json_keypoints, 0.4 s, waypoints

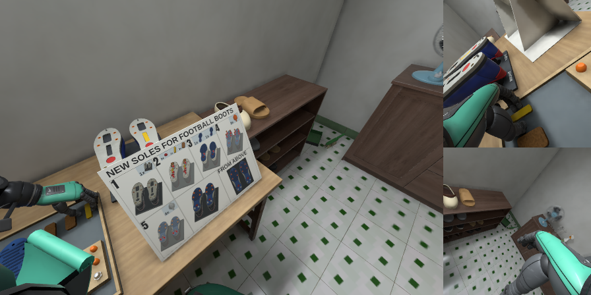R 480 -335 551, 0 0 -100, 100 0 0, 96, tips 15 -12 123, 21 106 124, 4 106 125, -13 107 122, -28 104 102. L 210 563 23, -2 1 -100, -84 54 2, 24, tips 15 -27 125, 23 -66 126, 6 -66 125, -10 -40 66, -21 -39 60. Base. Head 20 39. Camera 126 29 557, 66 27 -70, 34 -94 -4
{"right": {"points": [480.5, -335.4, 671.1, 422.0, -335.3, 551.4, 538.0, -335.1, 550.9], "thumb": [14.9, -12.0, 123.1], "index": [21.1, 105.6, 124.2], "middle": [4.0, 106.3, 125.3], "ring": [-12.5, 106.7, 121.6], "little": [-28.1, 104.4, 102.2]}, "left": {"points": [212.2, 562.5, 143.2, 191.6, 575.1, 23.6, 228.3, 551.5, 22.8], "thumb": [15.1, -27.3, 124.8], "index": [23.4, -65.9, 125.7], "middle": [6.3, -66.1, 125.3], "ring": [-9.7, -40.1, 66.2], "little": [-21.5, -38.8, 59.7]}, "base": [0.0, 0.0, 0.000], "head": [0.349, 0.681]}

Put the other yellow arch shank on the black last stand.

{"right": {"points": [480.9, -335.2, 670.9, 422.7, -335.2, 551.0, 538.7, -335.1, 550.9]}, "left": {"points": [212.0, 562.3, 142.0, 196.3, 571.9, 22.4, 222.8, 554.5, 21.7], "thumb": [15.1, -33.3, 124.8], "index": [23.4, -59.8, 125.7], "middle": [6.3, -61.1, 125.3], "ring": [-9.8, -40.1, 65.5], "little": [-21.1, -38.9, 59.0]}, "base": [0.0, -0.1, -0.001]}
